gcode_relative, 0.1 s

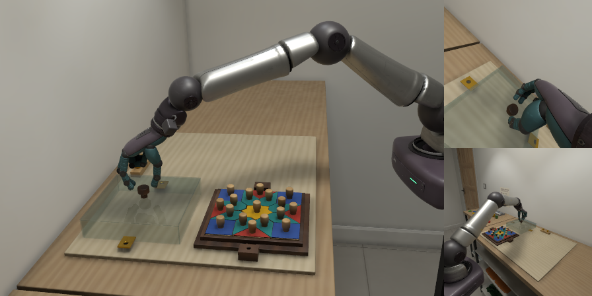R 809 83 98, 0 0 -100, 100 -8 0, 37, tips 15 20 124, 24 73 125, 7 72 126, -10 40 67, -21 39 60. Base. Camera 684 1126 626, -6 -92 -40, -100 8 -4

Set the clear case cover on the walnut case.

G91 G1 X0.0 Y0.0 Z-5.1 A0.0 B0.0 C0.0 S28.8
M100 (thumb) 0.1 1.7 0.0
M100 (index) 0.0 -2.4 0.0
M100 (middle) 0.0 -2.9 0.1
